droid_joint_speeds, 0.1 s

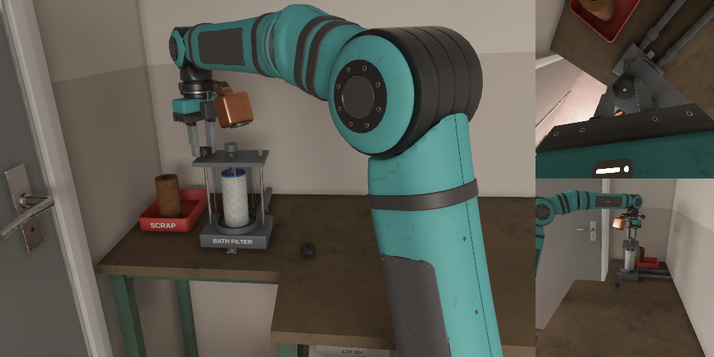R joints -1 12 79 0 89 167, 778 17 226, 0 0 -100, 24 -97 0, 32. Camera -50 324 469, 81 -47 -35, -51 -86 -4

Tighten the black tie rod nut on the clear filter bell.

[0.00, 0.00, 0.00, 0.00, 0.00, 0.02, 0.61]
